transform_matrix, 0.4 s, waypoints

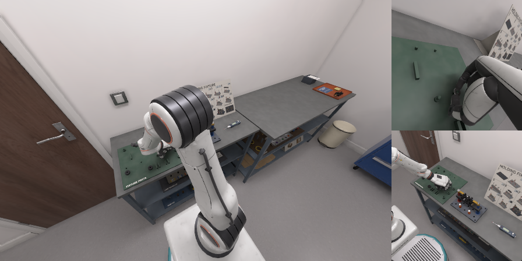R 573 48 13, 1 -1 -100, 73 -68 1, 5, tips 24 47 154, 25 86 157, 9 62 91, -14 58 81, -31 59 73. Base. Head -28 45. Camera 13 118 745, 63 -34 -70, -47 -88 0
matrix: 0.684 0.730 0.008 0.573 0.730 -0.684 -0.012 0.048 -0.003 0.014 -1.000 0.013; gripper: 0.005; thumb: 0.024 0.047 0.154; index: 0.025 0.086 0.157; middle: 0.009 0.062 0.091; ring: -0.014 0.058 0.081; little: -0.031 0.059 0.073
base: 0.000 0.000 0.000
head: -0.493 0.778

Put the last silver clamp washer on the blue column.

matrix: 0.684 0.729 0.008 0.573 0.729 -0.684 -0.012 0.048 -0.003 0.014 -1.000 0.041; gripper: 0.000; thumb: 0.025 0.051 0.153; index: 0.025 0.081 0.155; middle: 0.009 0.064 0.089; ring: -0.014 0.060 0.079; little: -0.031 0.060 0.072
head: -0.492 0.778
